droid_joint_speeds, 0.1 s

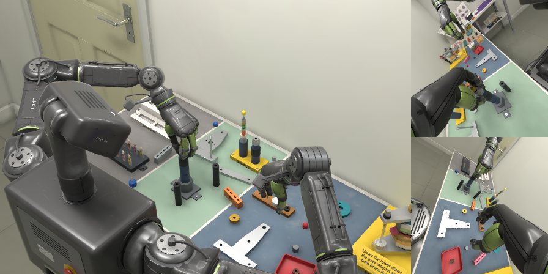R joints 79 74 -55 121 109 -76 -14, 377 -233 1003, 0 0 -100, 46 89 0, 46, tips 15 17 124, 24 77 125, 7 77 126, -10 40 66, -21 39 60. L joints 105 48 -103 103 130 -57 -52, 428 101 947, 0 -7 -100, 9 99 -7, 13, tips 15 -33 124, 24 -60 125, 6 -62 126, -10 -43 56, -22 -42 51. Torso joints 336. Base. Camera -404 -712 1926, 59 51 -62, 63 -77 -3

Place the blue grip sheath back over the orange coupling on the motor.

[0.00, 0.01, 0.01, 0.02, 0.01, 0.00, 0.01, 0.53, 0.000, 0.000, 0.000, 0.000, 0.000, 0.000, 0.000, 0.000, 0.000, 0.000, 0.000, 0.000, 0.000, 0.000, 0.000, -0.26, -0.40, 0.28, -0.62, 0.25, -0.98, -1.14, 1.00, 0.000, 0.000, 0.000, 0.000, 0.000, 0.000, 0.000, 0.000, 0.000, 0.000, 0.000, 0.000, 0.000, 0.000, 0.000, 0.000, 0.000, 0.000, 0.00]
